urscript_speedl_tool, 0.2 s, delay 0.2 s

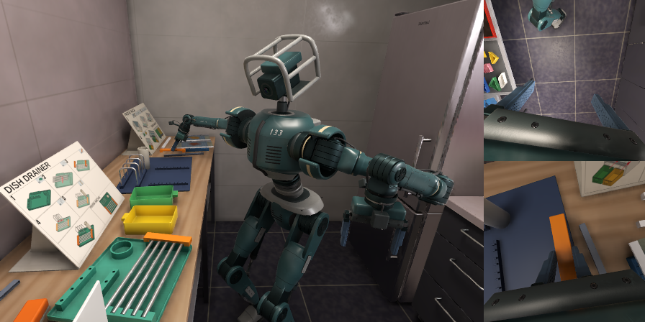R -410 530 1590, -49 87 -4, -10 -1 100, 29. L 335 432 565, 0 100 0, 97 0 -24, 110. Base. Camera 604, 1 35 93, 100 -3 0

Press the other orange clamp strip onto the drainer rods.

speedl(in_tool([0.094, -0.076, -0.117, 0.00, 0.00, 0.00]), a=5) # right
rq_move(255) # right
speedl(in_tool([0.000, 0.000, 0.000, 0.00, 0.00, 0.00]), a=5) # left
rq_move(0) # left
set_base([0.000, 0.000, 0.00])
